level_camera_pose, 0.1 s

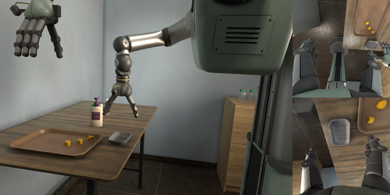R -107 241 933, -2 100 7, -98 -4 20, 126, tips 0 -76 145, 23 74 147, 0 74 147, -23 74 147. L -304 -13 619, 0 100 0, 18 0 98, 126, tips 0 76 145, 23 -74 147, 0 -74 147, -23 -74 147. Camera 384, 1 17 99, 100 -5 0
R473560483498600507402496520126t500500500i500500500m500500500r500500500 L424497405500600500518500598126t500500500i500500500m500500500r500500500

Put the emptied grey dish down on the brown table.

done
